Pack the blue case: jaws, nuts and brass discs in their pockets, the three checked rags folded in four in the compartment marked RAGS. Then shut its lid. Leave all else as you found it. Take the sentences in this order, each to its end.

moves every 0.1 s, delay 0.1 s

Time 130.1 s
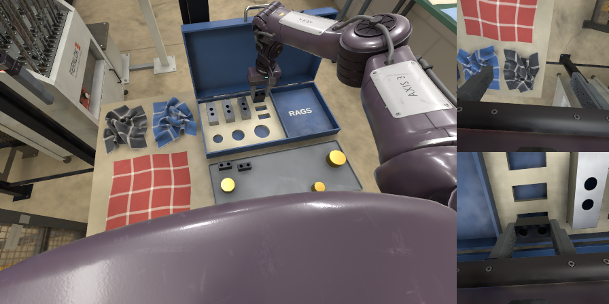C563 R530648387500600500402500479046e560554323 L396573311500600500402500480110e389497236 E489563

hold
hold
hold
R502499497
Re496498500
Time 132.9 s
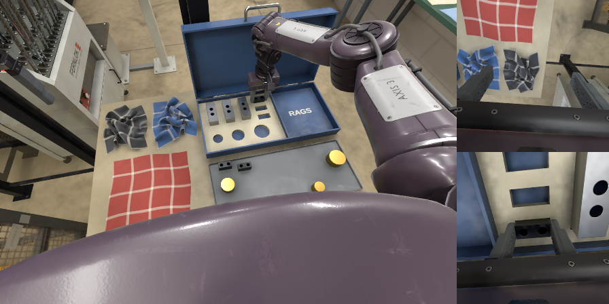C563 R531653387500600500402500479046e558556323 L396573312500600500402500480110e389497237 E489563

hold
hold
hold
hold
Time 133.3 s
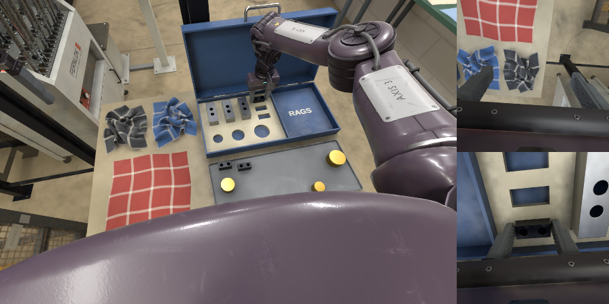C563 R531653387500600500402500480057e557556323 L396573312500600500402500480110e389497236 E489563

hold
hold
R500496497
R500490497
R501481497
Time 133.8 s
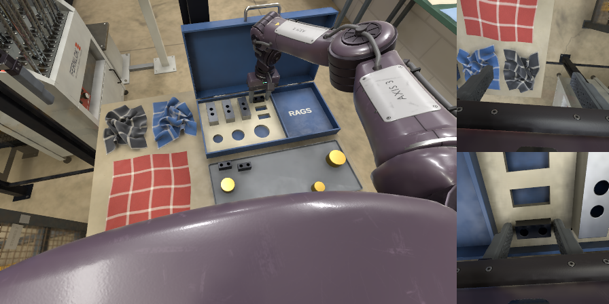C563 R531652387500600500402500479057e558555323 L396573312500600500402500480110e389497236 E489563

R501474494
R498475480
R494481466
R491489458e530489494 Le502499505
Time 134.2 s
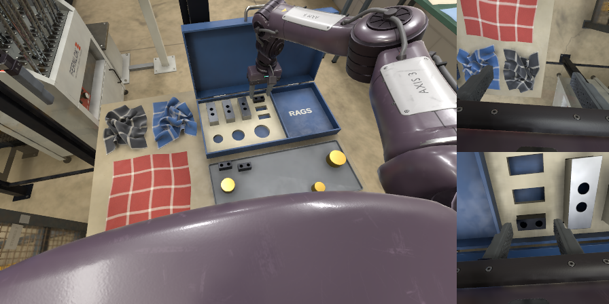C563 R530642381501600500402501479057e570548321 L396573311500600500402500480110e389497236 E489563

R490496453e524487494
R489499451499501501500e521490494
R489500451
R490500451
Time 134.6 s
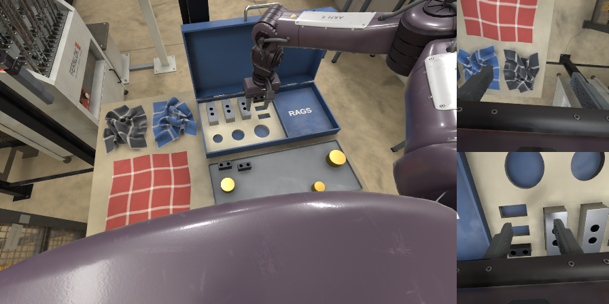C563 R525641361500600500402500480057e580545318 L396574312500600500402500480110e389497236 E489563

R490501452
R489500452500501500500
R489499452e504501498
R490499452
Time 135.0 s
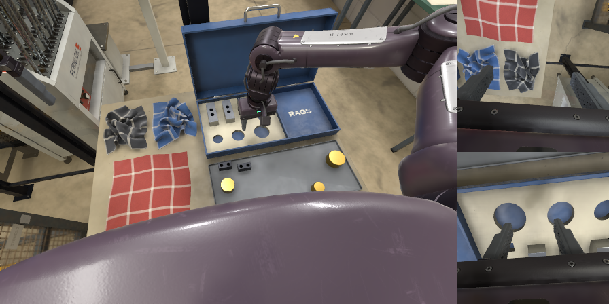C563 R520641340500600501402500481057e585546316 L396574312500600500402500480110e389497236 E489563

R490500452
R489501452499501500500
R490504455e490505505
R493516467e489507505
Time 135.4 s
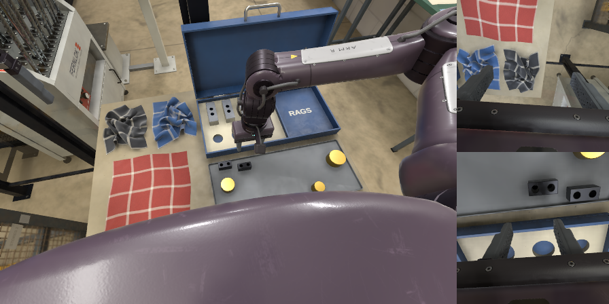C563 R515641319500600500402500482057e583547318 L396573312500600500402500480110e389497237 E489563

R496526481e491513504
R499524492e495514502
R501518498e498512500
R501514499e499510500
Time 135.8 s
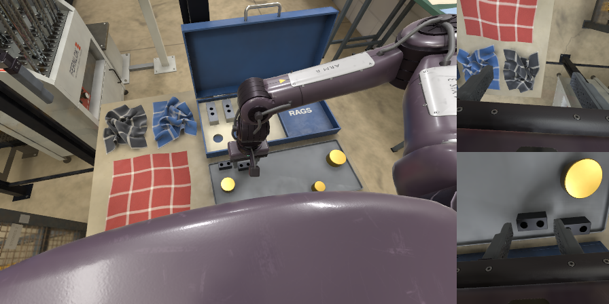C563 R513651312500600500402500482057e580553318 L396573312500600500402500480110e389497237 E489563

R501510499e500511499
R501506499
R501503500
R501502500
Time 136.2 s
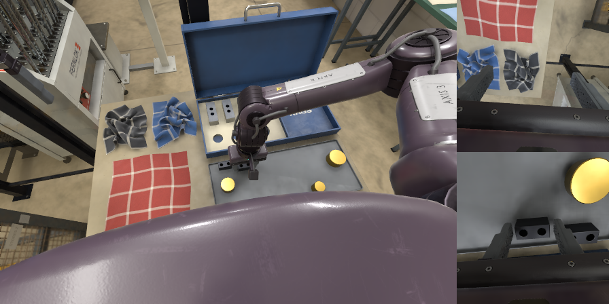C563 R513655312500600500402500482057e580556318 L396573312500600500402500480110e389497237 E489563

hold
hold
R500499499500500500460
R500499499500500500460
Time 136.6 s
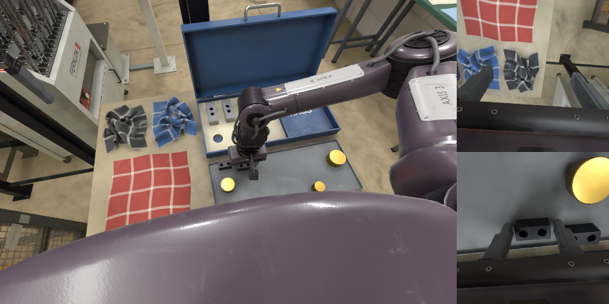C563 R513655312500600500402500482057e580556318 L396573312500600500402500480110e389497237 E489563

R501499499501500500460
hold
hold
R501500500500500500490
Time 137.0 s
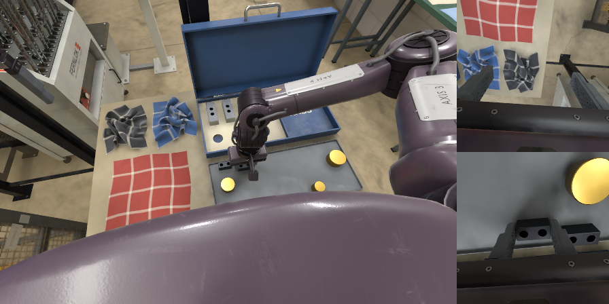C563 R513655312500600500402500482046e580556318 L396573312500600500402500480110e389497237 E489563

R501500500500500500490
R501500500500500500490
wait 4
R501495499
R501489499
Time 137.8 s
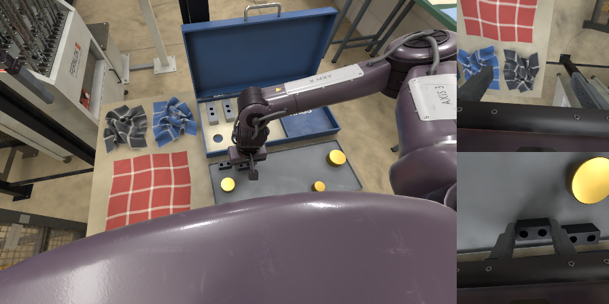C563 R514654312500600500402500482046e580556318 L396573312500600500402500480110e389497237 E489563

R500480499
R501473501
R504469510
R508470521e509475497 Le500500503
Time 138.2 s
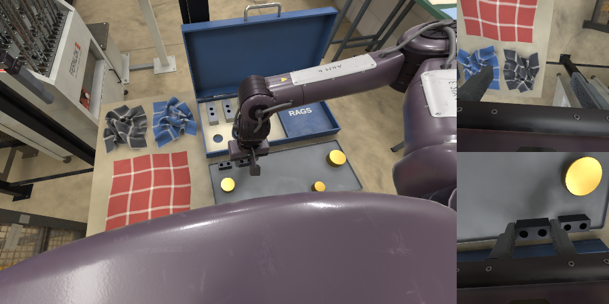C563 R514644314500600500402500482046e583550318 L396573312500600500402500480110e389497237 E489563

R512481534e507475497
R514493543500499500500e506485497
R515499545e506494497
R515499545e502498499
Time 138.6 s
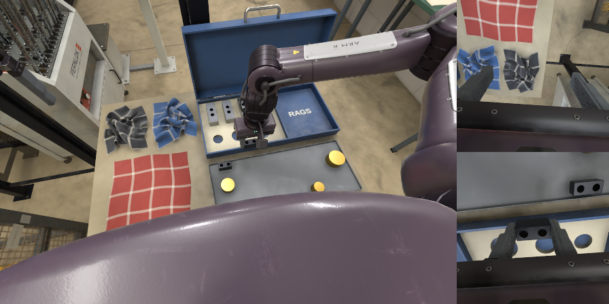C563 R520639332500600500402500481046e586543316 L396573312500600500402500480110e389497237 E489563

R515498545e498498501
R515499545e494499503
R515500544501499501500e493500503
R514499544e488499505
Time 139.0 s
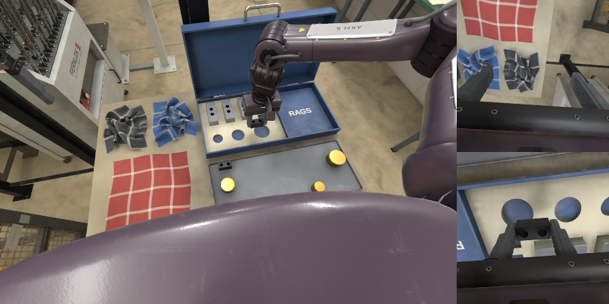C563 R526639352500600500402499481046e585543316 L396573312500600500402500480110e389497236 E489563

R514498544
R514499543
R513505537500499500500
R510510529
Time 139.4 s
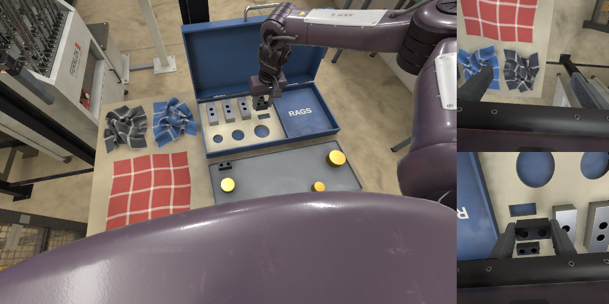C563 R532641371499600499402499480046e578544319 L396573312500600500402500480110e389497236 E489563

R506515517
R502516506
R501514499
R501508498
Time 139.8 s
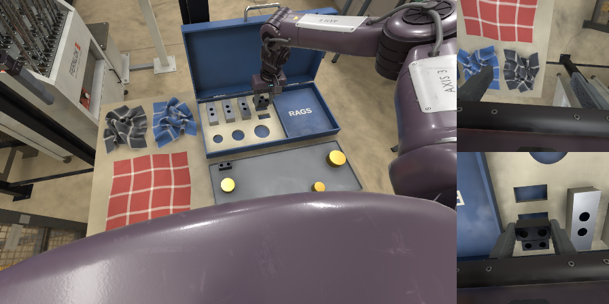C563 R533647376499600500402499479046e574548320 L396573311500600500402500480110e389497236 E489563

R501504498
hold
hold
hold
hold
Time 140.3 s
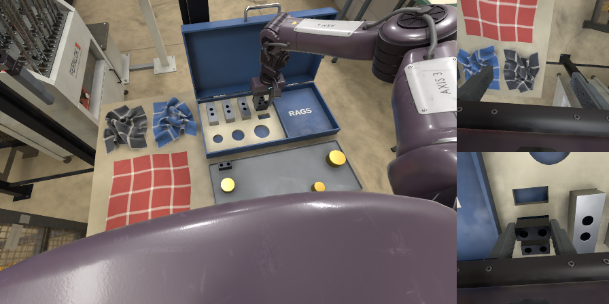C563 R533649376499600500402499479046e573549320 L396573311500600500402500480110e389497236 E489563

hold
R500498499
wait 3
R501499499
hold
R500500499500500499500
R500501499
R501502498
R501503498501500500500
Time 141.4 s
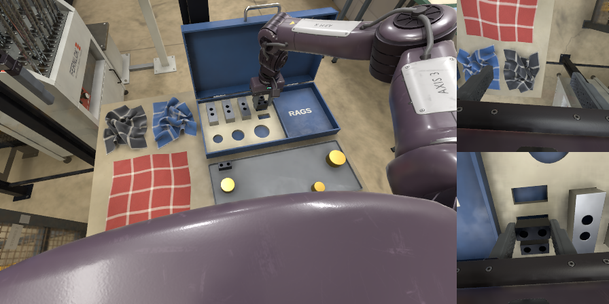C563 R533649376500600500402500479046e572549321 L396573311500600500402500480110e389497236 E489563

R501503498
R501504498
R501504499
R500503499
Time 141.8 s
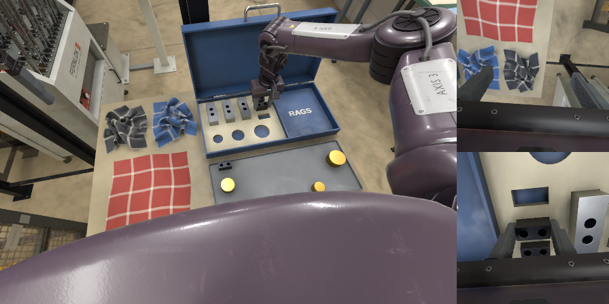C563 R533652376500600500402500480046e572550321 L396573311500600500402500480110e389497236 E489563

R500503499
R500503499
R501502498
R501501498
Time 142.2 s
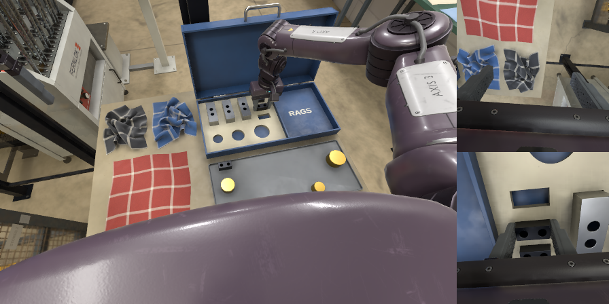C563 R533653376500600500402500479046e572551321 L396573311500600500402500480110e389497236 E489563

hold
R501502499
hold
R501499499
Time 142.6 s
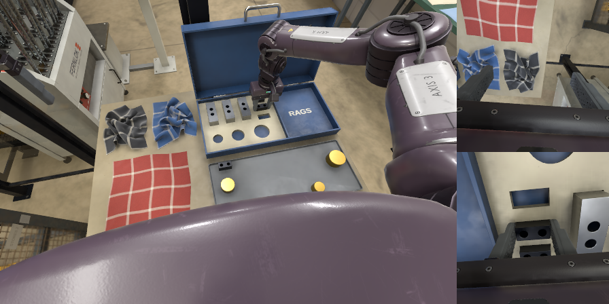C563 R533653377500600500402500480046e572552321 L396573312500600500402500480110e389497237 E489563

hold
hold
hold
hold
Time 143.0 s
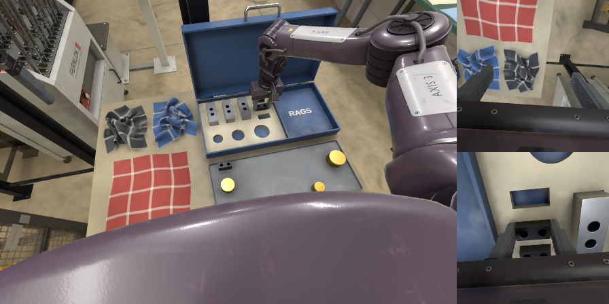C563 R533653376500600500402500479046e572551321 L396573312500600500402500480110e389497236 E489563

hold
R501499499500500500515
R501499498500500500511
hold
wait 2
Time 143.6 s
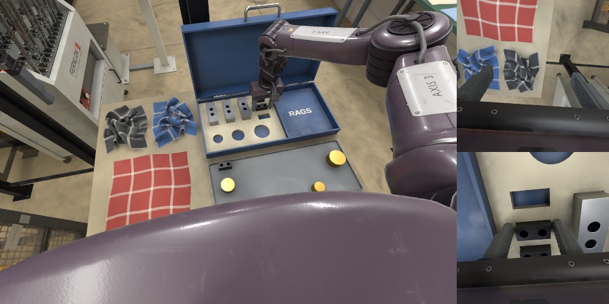C563 R533653376500600500402500479061e572551321 L396573311500600500402500480110e389497236 E489563

hold
hold
hold
R500494499
R500488499
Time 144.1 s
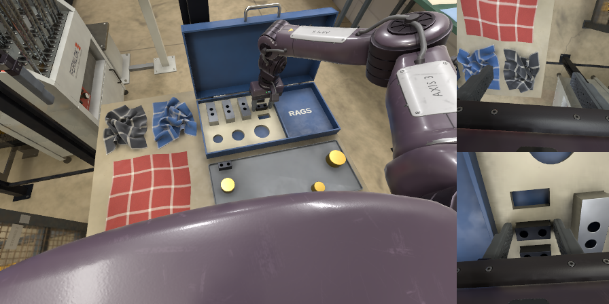C563 R533652376500600500402500479057e572551321 L396573311500600500402500480110e389497236 E489563

R500480498
R499474496500499500503
R496476491500495500500
R492483485500490500497
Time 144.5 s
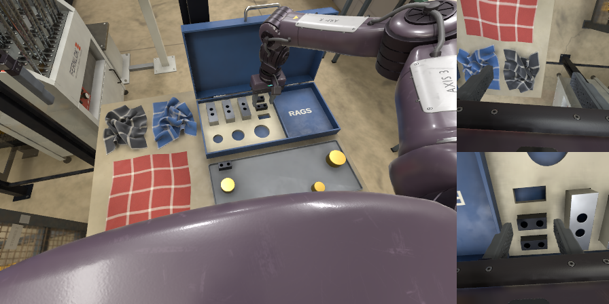C563 R532643375500600500403500476057e575546320 L396573311500600500402500480110e389497236 E489563

R490491480500486500500
R488496477500484500495
R487498476500483500500
R487499476500483500492e499495500
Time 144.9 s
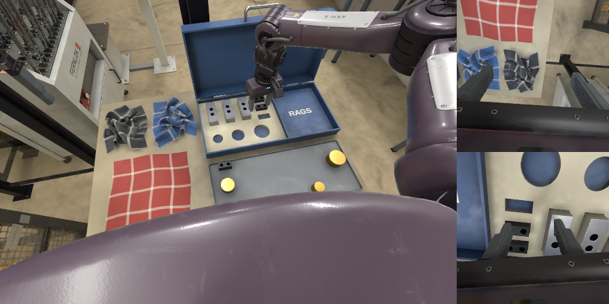C563 R527640365500600501411501454052e578544319 L396573312500600500402500480110e389497236 E489563

R486500475499483500500e496495501
R486500474499483500500e496496501
R487499475500483500500
R487499476500483500496
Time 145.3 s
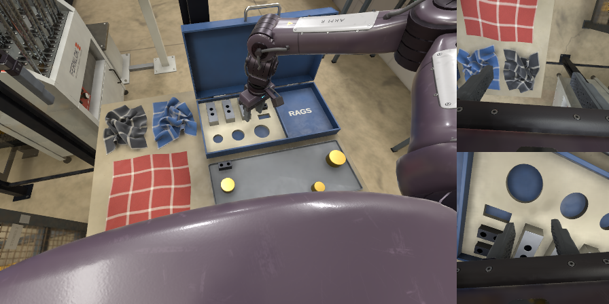C563 R520640355500600500426501432050e578541319 L396573312500600500402500480110e389497236 E489563

R487500475500483500500
R486500475500483500500
R487499475500483500500
R487499476500484500496
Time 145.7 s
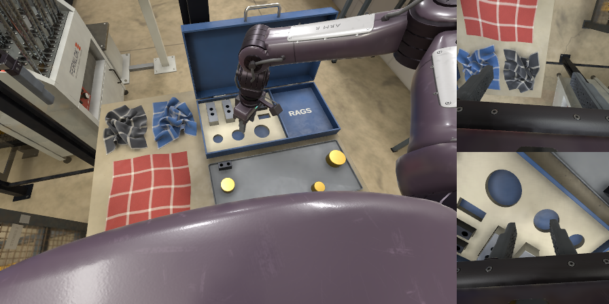C563 R514640344501600501447501415046e577540319 L396573312500600500402500480110e389497236 E489563

R486499476499484500500
R486500475499483500500
R487500475500483500500
R487499476500483501496e490496502
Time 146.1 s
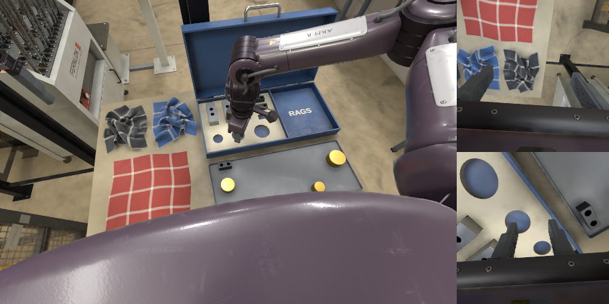C563 R508641334501600500470501405042e573540320 L396573312500600500402500480110e389497236 E489563

R487499476500483501500e487494502
R487500475500483500500e486497503
R487500475500483500500
R487500476500484500496
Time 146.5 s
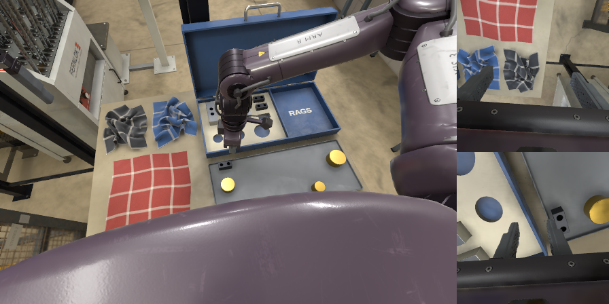C563 R502640323500600500496500400038e568538322 L396573312500600500402500480110e389497237 E489563

R489501479500484500500
R491504482499484500500
R493515485499489500500
R495524489500496500500
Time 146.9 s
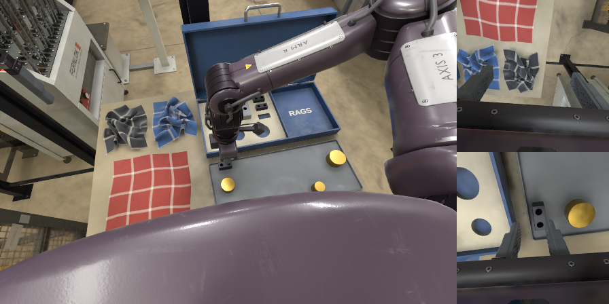C563 R497644315501600500518500402034e562540323 L396573312500600500402500480110e389497237 E489563

R498523494
R500518498
R502514499
R502510499
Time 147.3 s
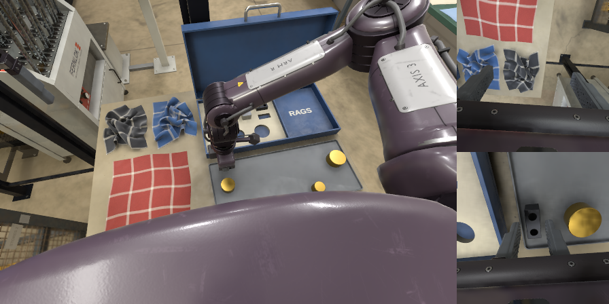C563 R496653314501600500518500402034e559546323 L396573312500600500402500480110e389497237 E489563

R501507499
R501504500
hold
R501500499
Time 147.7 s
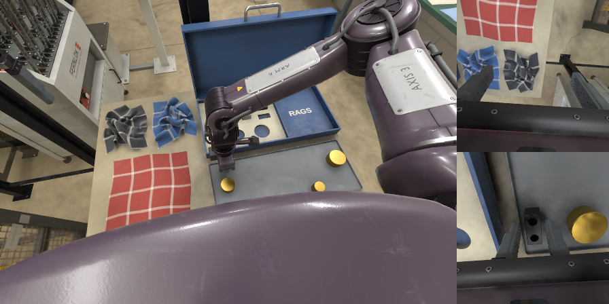C563 R496655314501600500518500402034e558547323 L396573312500600500402500480110e389497237 E489563

R501499499500500500465
hold
hold
R501500499
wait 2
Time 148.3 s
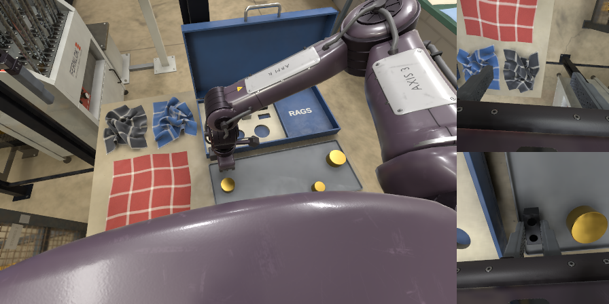C563 R496655314501600500518500402020e558547323 L396573312500600500402500480110e389497237 E489563

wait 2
R501495499e499494500
R501490499
R501481500
R502473501
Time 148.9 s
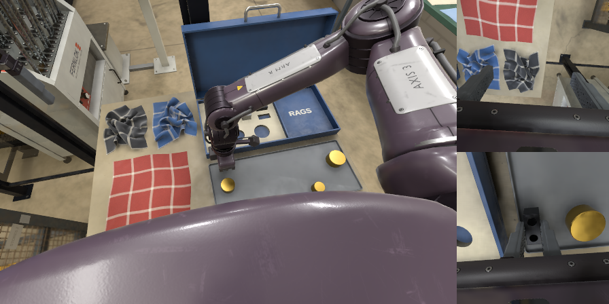C563 R496652314501600500518500402020e559544323 L396574312500600500402500480110e389497237 E489563

R508469509
R515471518500499500500
R522482528
R527493535e524490494
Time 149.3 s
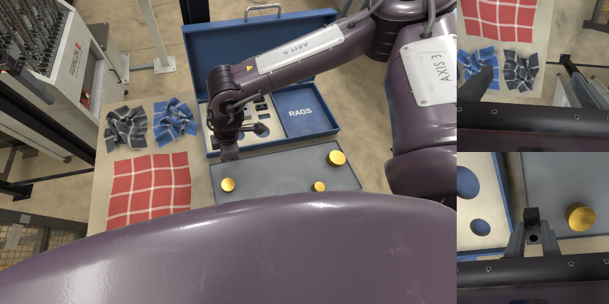C563 R500640320500600500519500402020e568537322 L396574312500600500402500480110e389497237 E489563

R529498538
R529498537
R529499537501499501500
R529499537
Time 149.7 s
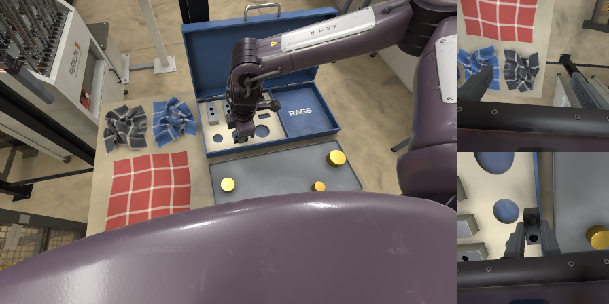C563 R513639336500600500519500402020e577535318 L396573312500600500402500480110e389497236 E489563

R528499537
R528499537e502498499
R528499537
R527500536
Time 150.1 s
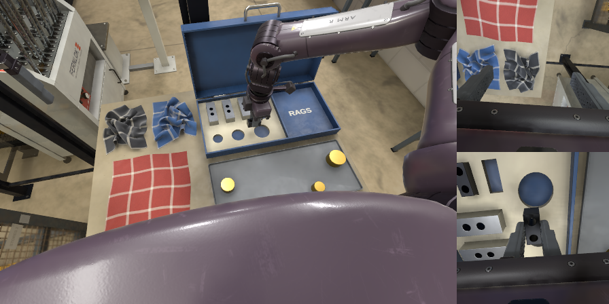C563 R525639353500600500520500402020e581535317 L396573312500600500402500480110e389497236 E489563

R524505531500499500500
R519509524e495514504
R511514513e495516504
R505517504e496513503
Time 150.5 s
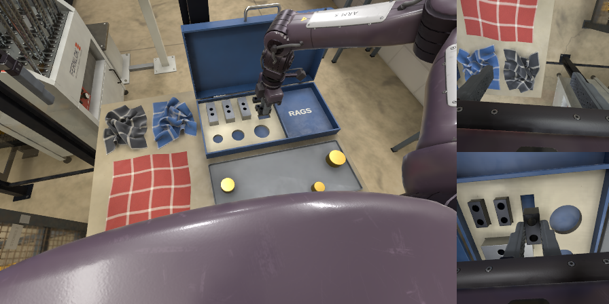C563 R534643366499600499521500402020e580539318 L396573312500600500402500480110e389497236 E489563

R501513500
R501508499
R500503499
hold
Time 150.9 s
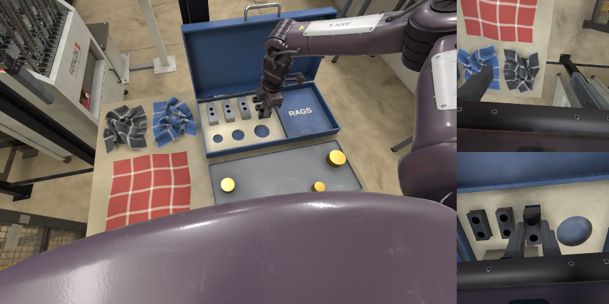C563 R535648367500600500521500402020e579542318 L396573311500600500402500480110e389497236 E489563

hold
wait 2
R501500498
hold
R500501498
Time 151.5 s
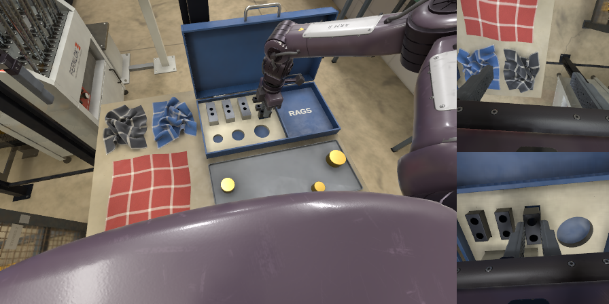C563 R535649367500600500521500402020e579542318 L396573312500600500402500480110e389497236 E489563

R500503498500501499500
R500504499
R501504499
R501504499
